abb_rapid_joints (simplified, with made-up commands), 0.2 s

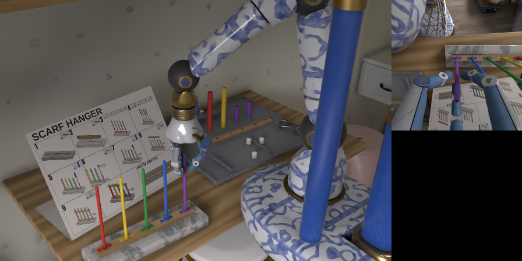R joints -19 8 38 124 -6 49 1, 257 281 184, 0 0 -100, 50 86 1, 18, tips 0 -18 147, 15 8 146, -15 7 146. Torso joints 587. Base. Camera -531 822 834, 70 -51 -49, -59 -81 0
MoveAbsJ [-19.1,7.7,38.3,124.3,-6.3,49.5,1.3], v10, fine, tool0;
g_MoveTo 18.4;
Set_thumb [0.0,-17.6,146.6];
Set_index [15.2,8.1,146.1];
Set_middle [-15.0,7.5,146.1];
Set_torso [586.7];
Set_base [0.0,0.0,0.0];

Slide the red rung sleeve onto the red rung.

MoveAbsJ [-17.1,2.5,38.3,119.4,-1.8,58.6,-3.7], v300, fine, tool0;
g_MoveTo 23.6;
Set_thumb [0.0,-20.0,146.5];
Set_index [16.2,9.1,146.1];
Set_middle [-17.7,9.4,146.3];
Set_base [-0.1,0.0,0.0];
